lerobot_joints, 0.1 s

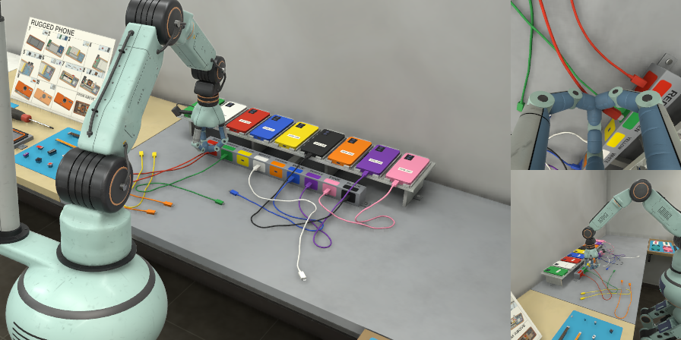R joints -8 34 92 0 48 17, 501 79 64, -6 2 -100, 99 -16 -7, 0, tips 0 -7 131, 7 2 132, -7 2 132. Torso joints 245. Base. Camera -874 -842 1019, 74 41 -53, 48 -87 0
{"j1.pos": -7.9, "j2.pos": 34.3, "j3.pos": 92.0, "j4.pos": 0.3, "j5.pos": 48.0, "j6.pos": 16.6, "grip.pos": 0, "thumb_x.pos": 0.0, "thumb_y.pos": -7.4, "thumb_z.pos": 131.1, "index_x.pos": 7.0, "index_y.pos": 2.4, "index_z.pos": 131.8, "middle_x.pos": -6.9, "middle_y.pos": 1.9, "middle_z.pos": 131.8, "t1.pos": 245.5, "forward.pos": 0.0, "left.pos": 0.0, "turn_left.pos": 0.0}

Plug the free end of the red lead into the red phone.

{"j1.pos": -4.7, "j2.pos": 38.7, "j3.pos": 78.7, "j4.pos": 2.4, "j5.pos": 60.2, "j6.pos": 6.8, "grip.pos": 0, "thumb_x.pos": 0.0, "thumb_y.pos": -1.4, "thumb_z.pos": 127.1, "index_x.pos": -4.0, "index_y.pos": -2.6, "index_z.pos": 123.8, "middle_x.pos": 4.1, "middle_y.pos": -2.1, "middle_z.pos": 123.8, "t1.pos": 245.5, "forward.pos": 0.1, "left.pos": 0.0, "turn_left.pos": 0.0}
